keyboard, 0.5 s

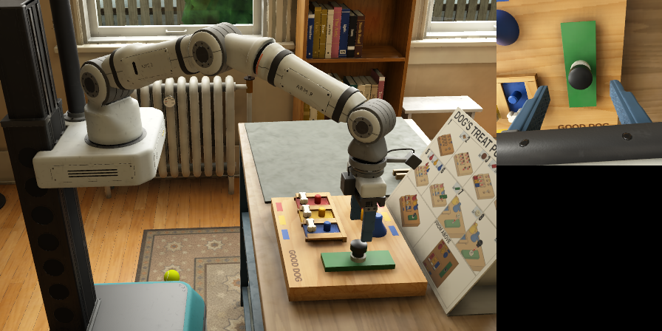R 227 620 968, 0 100 0, 10 0 -100, 70. Base. Camera 751, 0 45 89, 100 0 0

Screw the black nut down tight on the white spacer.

> a6 r71 w27
